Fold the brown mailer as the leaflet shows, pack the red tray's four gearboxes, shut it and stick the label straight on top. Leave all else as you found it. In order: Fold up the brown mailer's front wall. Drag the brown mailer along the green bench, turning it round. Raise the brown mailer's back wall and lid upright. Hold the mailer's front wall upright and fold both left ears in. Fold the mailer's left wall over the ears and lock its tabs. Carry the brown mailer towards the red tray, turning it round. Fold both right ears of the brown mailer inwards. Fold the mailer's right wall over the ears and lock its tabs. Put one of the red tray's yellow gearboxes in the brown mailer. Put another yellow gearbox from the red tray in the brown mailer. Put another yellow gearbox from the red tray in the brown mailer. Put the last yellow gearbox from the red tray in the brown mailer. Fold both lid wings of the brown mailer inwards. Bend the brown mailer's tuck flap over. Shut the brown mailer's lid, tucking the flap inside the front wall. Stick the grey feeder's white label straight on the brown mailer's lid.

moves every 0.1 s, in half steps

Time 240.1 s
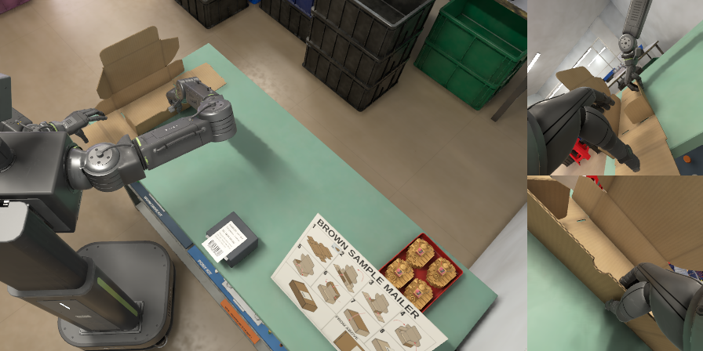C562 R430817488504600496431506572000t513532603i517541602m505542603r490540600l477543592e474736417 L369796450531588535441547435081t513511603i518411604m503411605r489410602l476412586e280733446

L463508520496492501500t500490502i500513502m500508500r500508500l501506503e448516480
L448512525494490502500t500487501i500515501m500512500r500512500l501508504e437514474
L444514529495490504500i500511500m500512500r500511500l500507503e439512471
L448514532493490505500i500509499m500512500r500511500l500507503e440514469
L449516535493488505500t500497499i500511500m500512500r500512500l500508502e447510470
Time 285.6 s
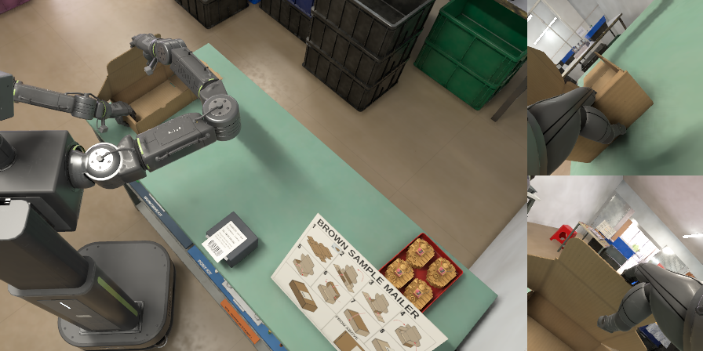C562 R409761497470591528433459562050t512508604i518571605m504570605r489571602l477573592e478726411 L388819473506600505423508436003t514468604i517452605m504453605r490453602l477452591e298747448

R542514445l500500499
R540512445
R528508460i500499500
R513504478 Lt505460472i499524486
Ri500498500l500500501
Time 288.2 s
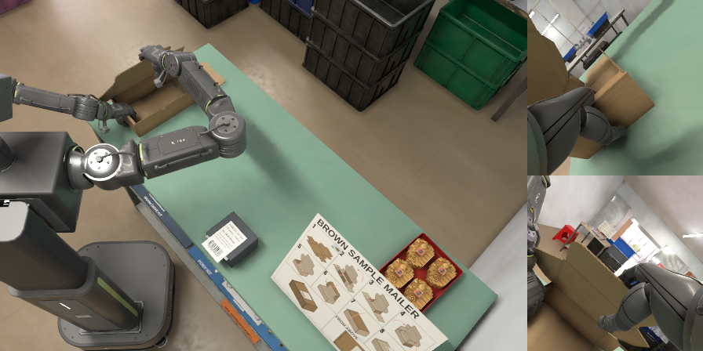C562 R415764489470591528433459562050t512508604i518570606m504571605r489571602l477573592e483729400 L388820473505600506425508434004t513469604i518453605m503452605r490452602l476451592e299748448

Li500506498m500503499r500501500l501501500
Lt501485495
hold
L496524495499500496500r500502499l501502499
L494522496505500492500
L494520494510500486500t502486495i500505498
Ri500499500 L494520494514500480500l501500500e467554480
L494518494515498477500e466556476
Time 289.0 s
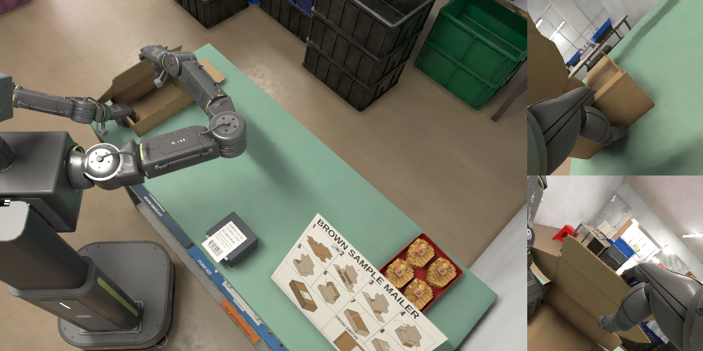C562 R415764489470591528433459562050t512508604i518570606m504571605r489571602l477573592e483729400 L388820473511599511425515435005t513470604i518453605m503452604r489452602l476452592e296752446

L496520495e475548479
L497522497
Ri499498499 L499524496
R500500500l500501500 L499526498501500496500
hold
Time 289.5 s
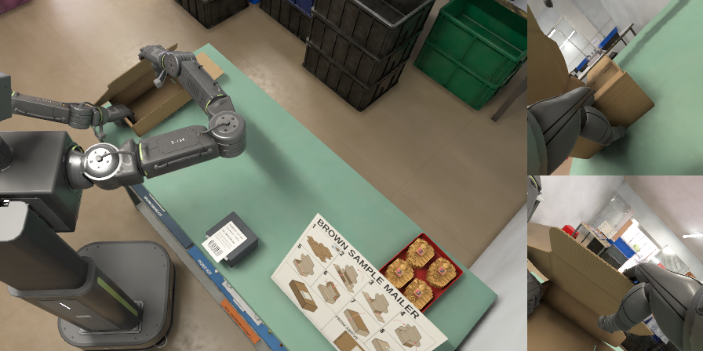C562 R415763489470591528433459562050t512508604i517570605m504571605r489571602l477573592e483728400 L388820473516597516427523436005t513470604i518453605m503452604r489452602l477451592e293755445

Rl499502499
Rl500500499
Rl499501499
Ri500499501l500499500
hold
hold
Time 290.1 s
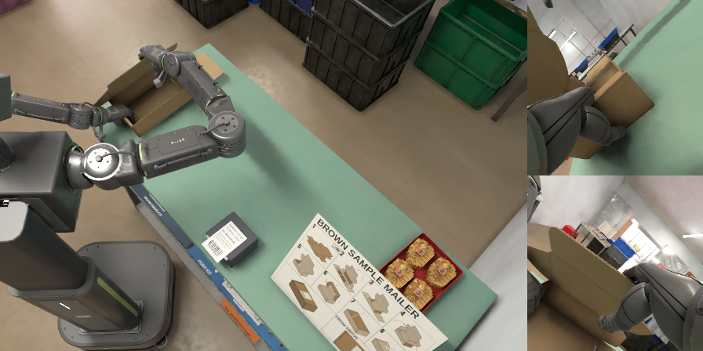C562 R415763489470591528433459562050t512508604i517571606m504571605r489571602l477573591e483728400 L388820473517597516427523436005t513470604i518453605m503452604r489452602l477451592e293756445

L499522498492500503500t503475489i499511496m501506498r500502499l501501500
L500518500488500509500t505462478i498518491m501510496r501504498l501502499
Ri501498500 L501514502485500512500t507458471i498522488m501512494r501505498
R497500503 L501510502484500514500
R488494513 L501506502484498514500
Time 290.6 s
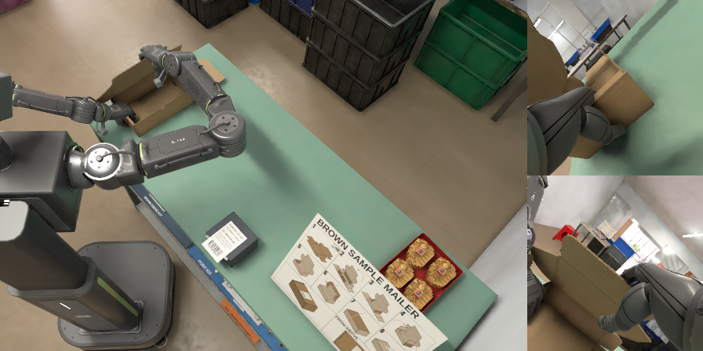C562 R415764489470591528433459562050t512508604i518571606m504571605r489571602l477573591e483728401 L388820473507599508425511435003t513468604i518453605m504453605r490452602l477451591e297750447

R475488526 L501502502484498514500
R464482536
R461482540
R461482540
R462476537t500503500i500497499m500497500r500497500l500496500
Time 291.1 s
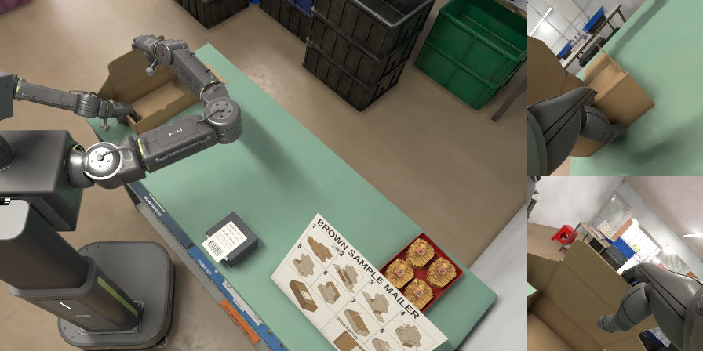C562 R409760497470591527433460562049t512508604i518569606m504571605r489571602l477573591e479726409 L388820473502600502425503434003t513468604i518453605m505452605r490451602l477451592e301745448

R470448528t500505500i500495500m500495500r500495500l500494500
R483422512t500505500i500495500m500495500r500495500l500494500
R504422477t500505500i500495500m500495500r500495500l500494500
R519444442t500504500i500495500m500495500r500495500l500494500e524488449
R533478414t500504500i500495500m500495500r500495500l500494500
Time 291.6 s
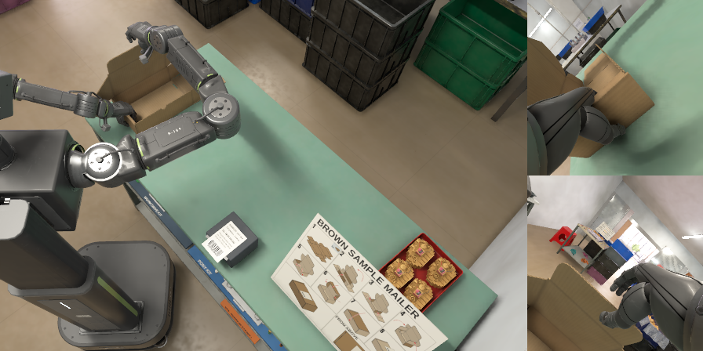C562 R408747495470591528433459562034t513515604i518561605m504563605r489563602l477563592e478722410 L388820473502600502425503434003t513468604i518453605m505452605r490452602l477451591e301745448

R538504399t500504500i500495500m500495500r500495500l500495500
R540520394498500501500t500504500i500495500m500495500r500495500l500495500
R535528398498502501500t500504500i500495500m500495500r500495500l500495500
R508550416492510496500t500504500i500495500m500495500r500495500l500495500
R478576440487520492500t500505500i500495500m500495500r500495500l500495500
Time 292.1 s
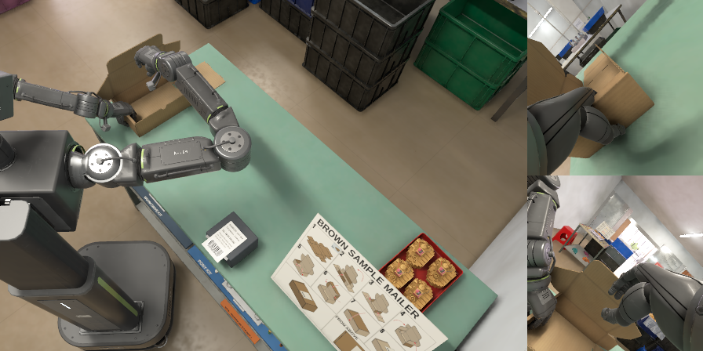C562 R415752476471591528434459563022t513520605i518554605m504556605r489556602l477556592e485728389 L388820473502600502425503434003t513468604i518453605m505452605r490452602l477451591e301745448

R455596457483526489500t500505500i500495500m500495500r500495500l500495500
R447600464483530489500t500505500i500495500m500495500r500495500l500495500
R444600463483530489500t500505500i500495500m500495500r500495500l500495500
R447598464483532489500t500505500i500494500m500495500r500495500l500495500
R449600470484532491500t500505500i500494500m500495500r500495500l500495500
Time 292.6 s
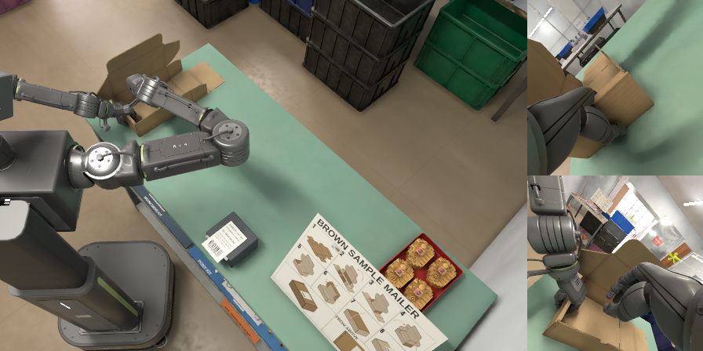C562 R404776467486597520449476582006t513528605i518546606m504547605r489548602l477547592e484730395 L388820473502600502425503434003t513468604i518453605m505452605r490452602l477451591e301745448

R451602475486532490500t500505500i500495500m500495500r500495500l500496500e469510592 Lr500506498l499501500
R454606485486532490500t500505500m500495500r500495500
R461600491485528488500t500505500
R473572497489520493500t500505500 Ll500502500
R486536497494510496500t501512495i499493497m500497498
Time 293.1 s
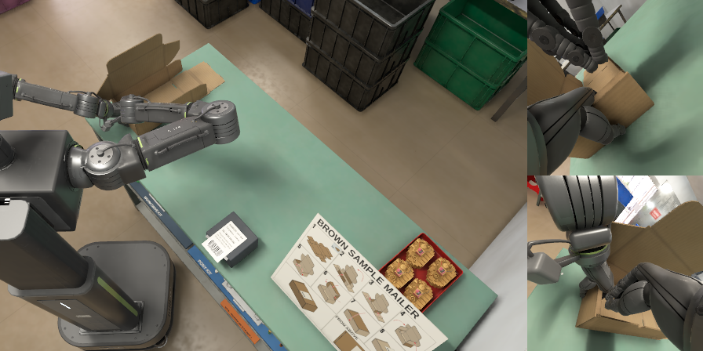C562 R397796464495599512465487593000t513534605i518543606m504542605r489542602l477544592e477734414 L388820473502600502425503434003t513468604i518453605m505452605r489452602l476452592e301745448

Rt502521491i498488495m500495497
Rt501513494i499493497m500497498 Lr501506497l501503499
R497498499t502510496i500495498m500498499
Rt502502499i502499500m500500501
Rm500499500
